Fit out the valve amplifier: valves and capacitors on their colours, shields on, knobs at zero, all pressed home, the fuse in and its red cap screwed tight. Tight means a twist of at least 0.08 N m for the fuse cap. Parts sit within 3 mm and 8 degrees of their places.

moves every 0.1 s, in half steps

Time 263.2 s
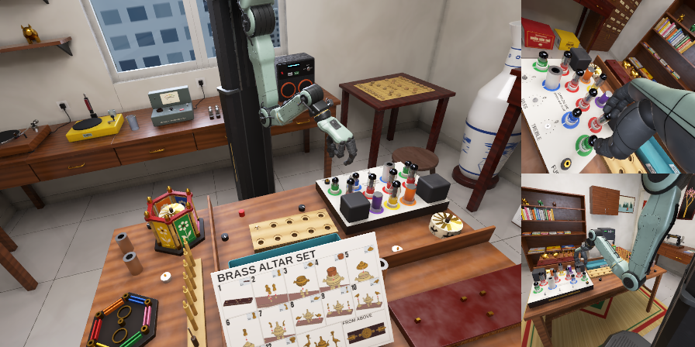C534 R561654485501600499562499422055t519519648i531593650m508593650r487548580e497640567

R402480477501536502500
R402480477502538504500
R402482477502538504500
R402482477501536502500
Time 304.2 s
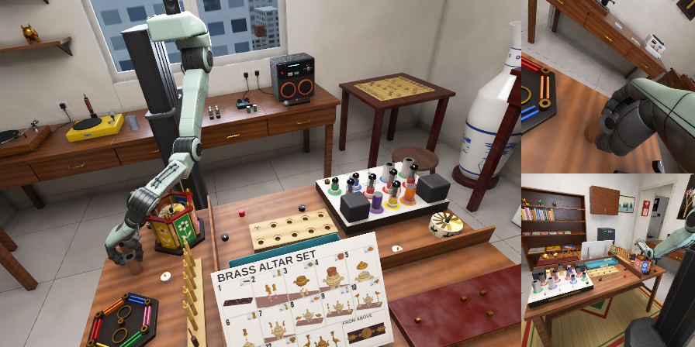C534 R367692410500600500400500498036t520527649i531583650m508582650r487549579e414639499

Rt503534490i498485496m499485494
R502498499t503531490r500500496
R502484499t503532490i498483495m499483494r500500497
R504466500r500500497
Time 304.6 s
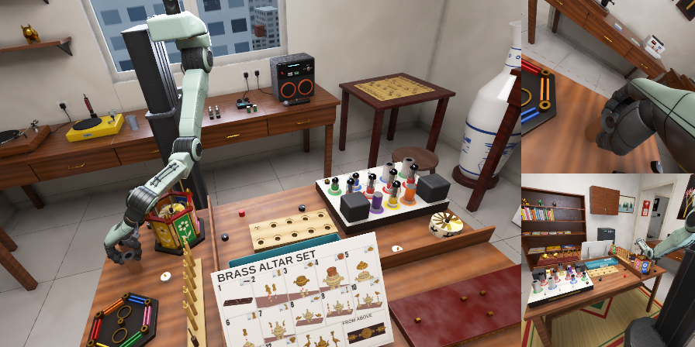C534 R367690410500600500400500498034t519529648i531582650m507582650r487549574e414639499

R512444498500498500500r500500497
R527426490500494500500r500501497
R550422483500490500500
R570430479501488502500m500484494r500501497
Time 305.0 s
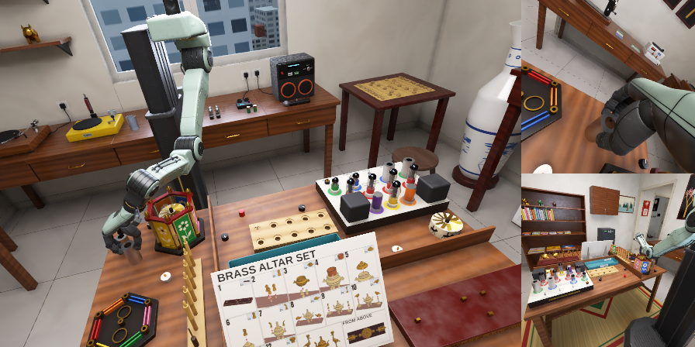C534 R375674407500600500400500492034t519529648i531582650m507581650r487549571e416638497

R582434475501486502500
R584438476500486500500r500501497
R586438479502486499500
R585438482502486499500
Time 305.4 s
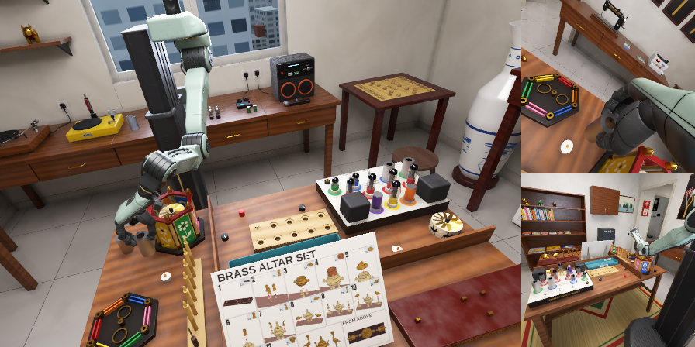C534 R393659402499600500402499481034t519529648i531582650m508581650r487551568e425633493

R586438484500484500500r500501499
R588438487500484500500
R592444490502486499500
R593454492502484499500
